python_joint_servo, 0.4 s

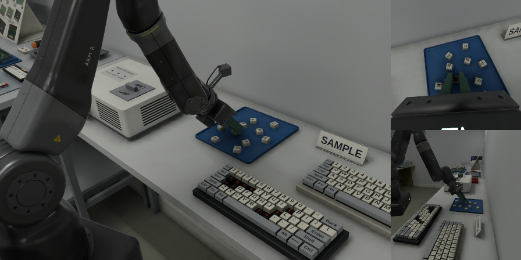R joints 18 45 111 -156 16 -15, 578 -137 31, 56 -31 -77, -49 -87 0, 14. Torso joints 442. Camera -225 -534 573, 72 46 -52, 49 -87 -10
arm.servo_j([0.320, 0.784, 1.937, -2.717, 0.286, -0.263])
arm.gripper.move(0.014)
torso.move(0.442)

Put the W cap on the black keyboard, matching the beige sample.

arm.servo_j([0.314, 0.682, 2.008, -2.591, 0.319, -0.285])
arm.gripper.move(0.000)
